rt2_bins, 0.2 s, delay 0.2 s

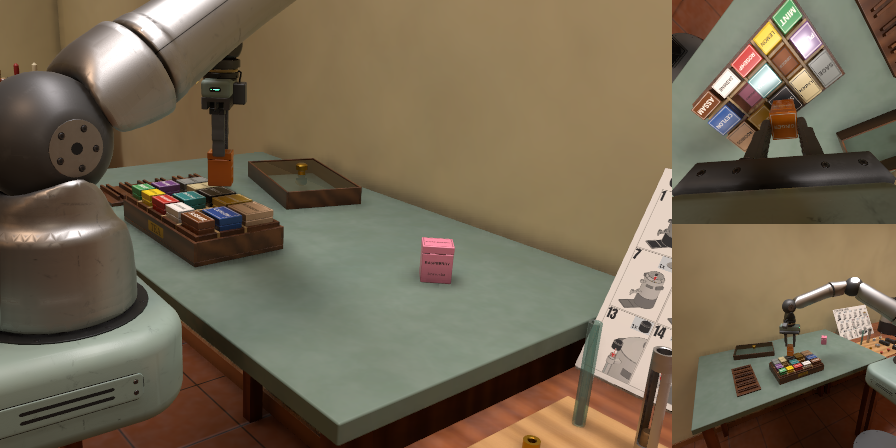R 439 457 152, 0 0 -100, 57 82 0, 35. Base. Camera -112 -650 411, 56 77 -31, 81 -58 4

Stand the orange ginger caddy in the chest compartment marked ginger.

0 112 142 125 127 128 171 255 128 128 128
